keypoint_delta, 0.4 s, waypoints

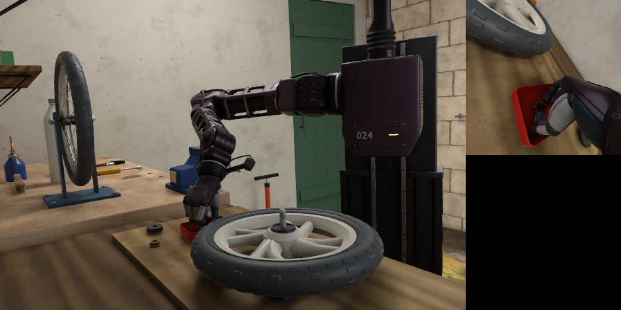R -67 256 771, 0 100 0, -43 0 -90, 14, tips 14 20 91, 14 57 92, 5 37 57, -8 35 50, -18 34 46. Base. Camera 278, -1 12 99, 100 6 0

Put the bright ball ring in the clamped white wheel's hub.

R499479500504500507498500494t500495500i499505500m500499505r500499504l500500501 B500500500
